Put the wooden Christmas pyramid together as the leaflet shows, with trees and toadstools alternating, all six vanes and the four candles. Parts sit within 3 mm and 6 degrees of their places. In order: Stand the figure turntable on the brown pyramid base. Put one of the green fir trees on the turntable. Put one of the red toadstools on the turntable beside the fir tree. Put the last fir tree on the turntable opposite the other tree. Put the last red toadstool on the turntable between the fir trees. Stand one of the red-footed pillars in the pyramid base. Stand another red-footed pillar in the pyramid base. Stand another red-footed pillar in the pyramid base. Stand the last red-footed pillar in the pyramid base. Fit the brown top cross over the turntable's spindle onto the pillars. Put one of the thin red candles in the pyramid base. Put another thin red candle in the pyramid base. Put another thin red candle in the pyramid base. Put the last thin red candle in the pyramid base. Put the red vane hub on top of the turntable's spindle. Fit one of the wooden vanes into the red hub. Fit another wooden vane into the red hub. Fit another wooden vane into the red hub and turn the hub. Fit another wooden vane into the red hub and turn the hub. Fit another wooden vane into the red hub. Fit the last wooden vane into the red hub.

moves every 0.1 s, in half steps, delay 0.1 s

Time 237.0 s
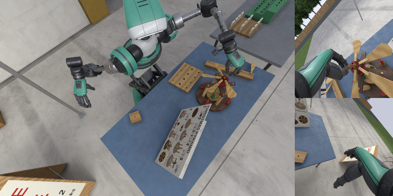C561 R393668346500600500493500400096t515488623i521606624m504606625r487607622l472604602e369686414 L604678376504600499438503579005t515465624i524445626m506445625r490458556l478458551e586638482

L498508499
L500510500
L500512500
L500512500
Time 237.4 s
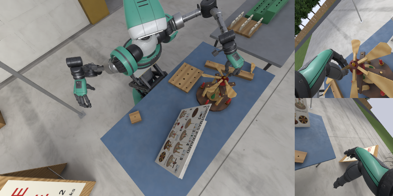C561 R393668346500600500493500400096t515488623i521606624m504606625r487607622l472604602e369686414 L604680376504600499439503579005t515465624i524445626m506445625r490458556l478458551e586638482

L500512500
L500512500
L500512500
L500510500
